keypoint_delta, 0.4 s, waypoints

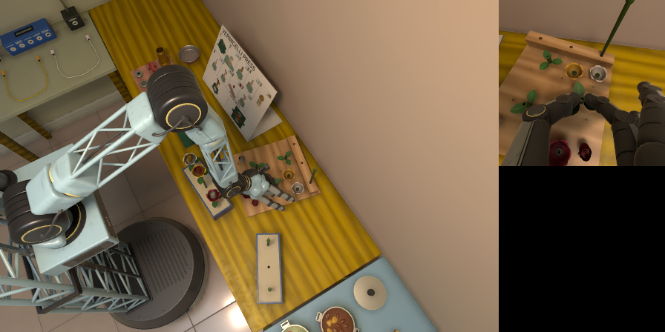R 40 1303 474, 58 77 27, 50 -7 -87, 6, tips 0 -16 176, 30 104 172, 0 14 178, -30 104 172. Base. Camera 1401, -4 92 39, 100 4 0

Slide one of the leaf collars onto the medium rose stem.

R487459488509503476497504485t500511495i500496502m500483493r500496502 B500500500
